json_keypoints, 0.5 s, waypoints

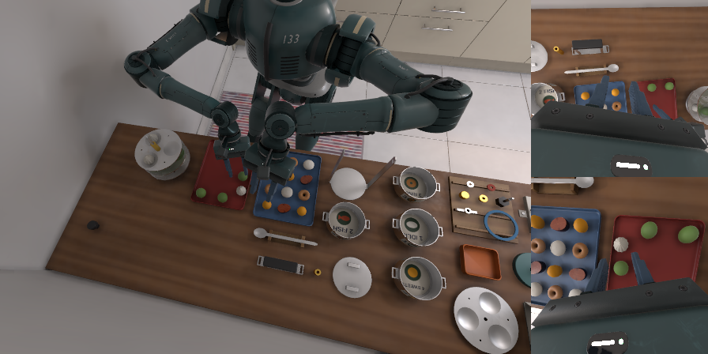R 443 32 85, 40 29 -87, 58 -82 0, 42. L 511 175 246, 51 0 -86, -1 -100 0, 36. Base. Camera 660 307 833, -30 -23 -93, -48 88 -6
{"right": {"points": [394.0, -3.0, 188.8, 424.8, 56.9, 84.8, 460.3, 6.5, 84.6]}, "left": {"points": [450.2, 175.2, 349.6, 510.7, 147.0, 246.0, 511.1, 203.2, 246.2]}, "base": [0.0, 0.0, 0.000]}

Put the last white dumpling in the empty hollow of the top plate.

{"right": {"points": [424.3, 20.0, 181.7, 459.7, 78.2, 78.3, 491.5, 25.2, 77.8]}, "left": {"points": [450.1, 175.5, 348.9, 510.5, 147.0, 245.3, 511.0, 203.3, 245.4]}, "base": [0.0, 0.1, 0.000]}
